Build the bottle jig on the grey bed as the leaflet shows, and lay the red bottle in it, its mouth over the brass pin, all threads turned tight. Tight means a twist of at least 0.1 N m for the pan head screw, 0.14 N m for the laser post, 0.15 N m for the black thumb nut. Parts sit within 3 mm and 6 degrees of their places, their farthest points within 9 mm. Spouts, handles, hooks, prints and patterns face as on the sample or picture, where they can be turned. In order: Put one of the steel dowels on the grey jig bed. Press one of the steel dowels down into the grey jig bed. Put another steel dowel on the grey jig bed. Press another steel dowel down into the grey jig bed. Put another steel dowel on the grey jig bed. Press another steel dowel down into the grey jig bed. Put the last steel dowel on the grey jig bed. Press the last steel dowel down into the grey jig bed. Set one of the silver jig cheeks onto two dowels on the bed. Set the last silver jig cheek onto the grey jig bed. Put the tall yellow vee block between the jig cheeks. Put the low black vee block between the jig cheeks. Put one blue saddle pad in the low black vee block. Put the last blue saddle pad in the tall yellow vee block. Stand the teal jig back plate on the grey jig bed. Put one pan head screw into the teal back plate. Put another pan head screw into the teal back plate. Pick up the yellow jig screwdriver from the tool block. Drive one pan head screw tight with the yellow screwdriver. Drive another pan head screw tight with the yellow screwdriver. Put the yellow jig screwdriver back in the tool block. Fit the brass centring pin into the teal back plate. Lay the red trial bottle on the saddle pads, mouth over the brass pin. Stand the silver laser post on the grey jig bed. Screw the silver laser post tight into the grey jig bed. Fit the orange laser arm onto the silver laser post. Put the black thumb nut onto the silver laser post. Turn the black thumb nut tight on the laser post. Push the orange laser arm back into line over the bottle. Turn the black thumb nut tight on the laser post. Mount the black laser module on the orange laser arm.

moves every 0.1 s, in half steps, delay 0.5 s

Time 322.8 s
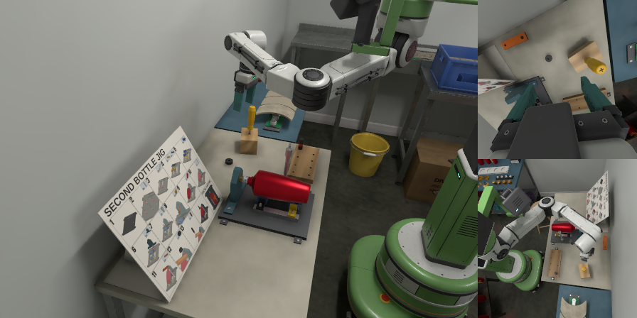C535 R511640535491599496543508590090e555591465

R465534477500460506500
R469542479500460506500
R471546479500462506500
R471546479500462506500e500522510
R471546479500460506500e498518512
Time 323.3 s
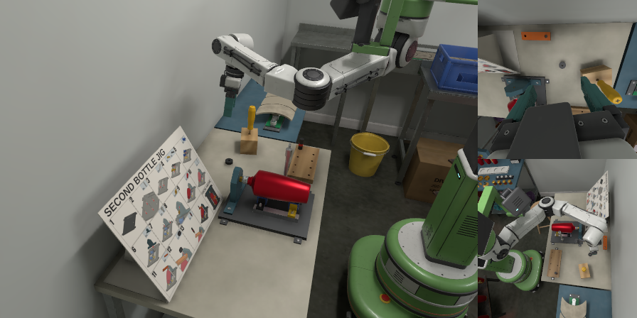C535 R498641527488599492508509599090e555591466

R472546481500460506500e496520516
R470546481500462506500e496522518
R471546479502462506500e496522518
R473548479500460506500
R473546479500460506500
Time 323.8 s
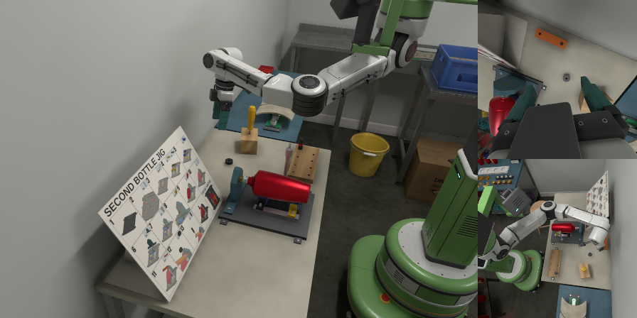C535 R490652521487598487472509596090e554597468

R472546481500462506500
R471546479500462506500
R471548479500460506500
R470546481500460506500
R472546481500462506500
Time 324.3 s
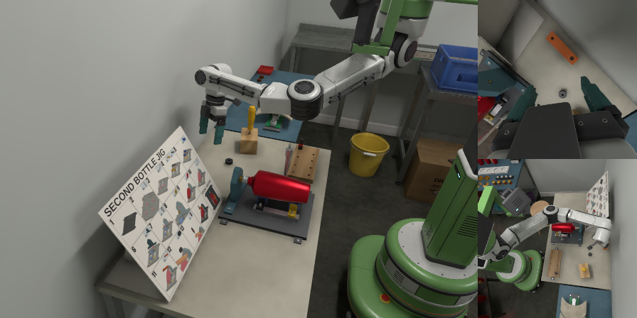C535 R482665515488598483439506579090e553603473

R474546481500464506500
R480548485500472504500
R488548492500484502500
R494536498500492502500
R498518500
